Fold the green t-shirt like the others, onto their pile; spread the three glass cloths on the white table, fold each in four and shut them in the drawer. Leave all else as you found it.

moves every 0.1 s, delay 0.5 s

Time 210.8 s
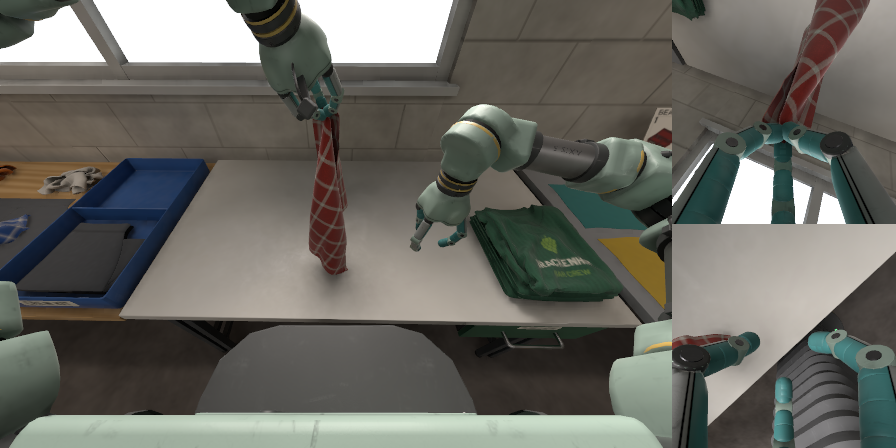C549 R551601328500600500518500402052t500466647i530517646m471517647e616548301 L494542353528582549432553450000t500505647i504495646m490493648e411506305 E500549

hold
hold
hold
L499498498
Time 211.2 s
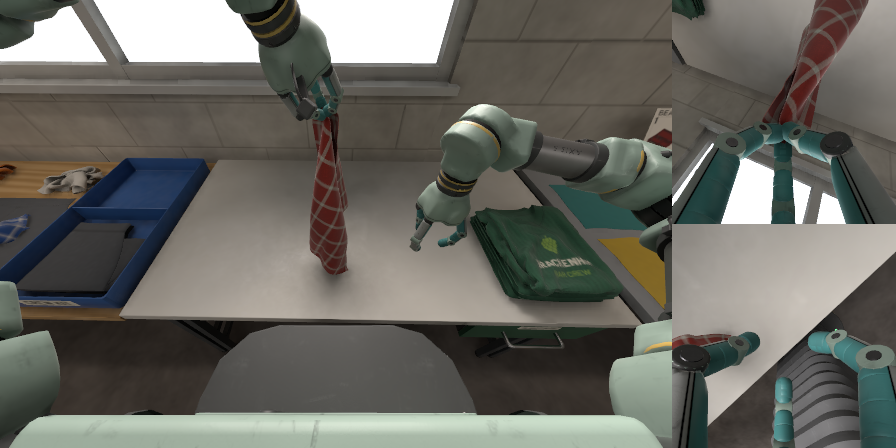C549 R551601329500600500518500402052t500466647i530517646m471517647e616548301 L494542353528582549432553450000t500505647i504495646m490493648e411506305 E500549

hold
hold
hold
hold
hold
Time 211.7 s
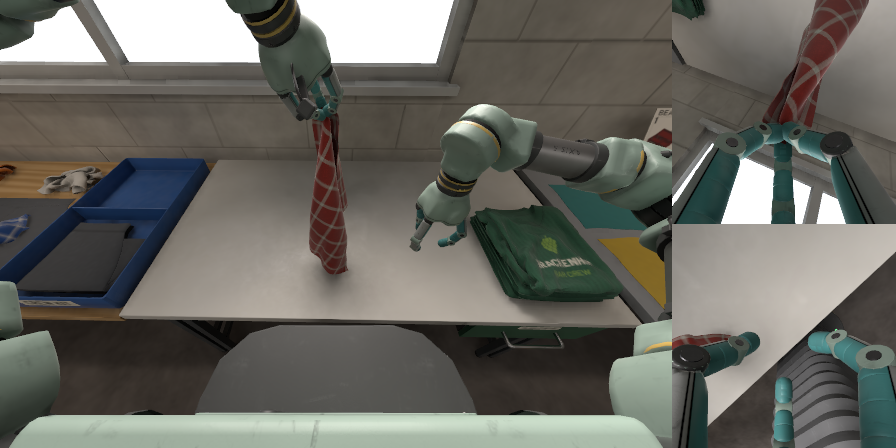C549 R551601329500600500518500402052t500466647i530517646m471517647e616548301 L494542353528582549432553450000t500505647i504495645m490493648e411506305 E500549

hold
hold
Li466522462
hold
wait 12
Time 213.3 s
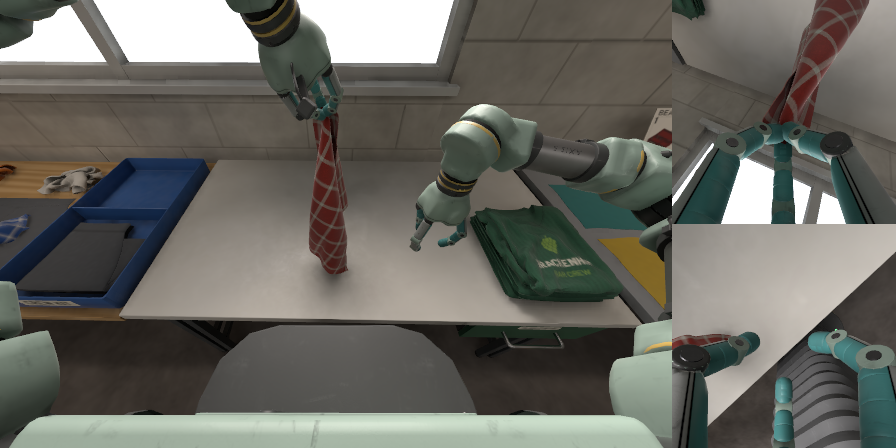C549 R551601329500600500518500402052t500466647i530517646m471517647e616548301 L494542353528582549432553450000t500505647i504495645m490493648e411506305 E500549

hold
hold
hold
hold
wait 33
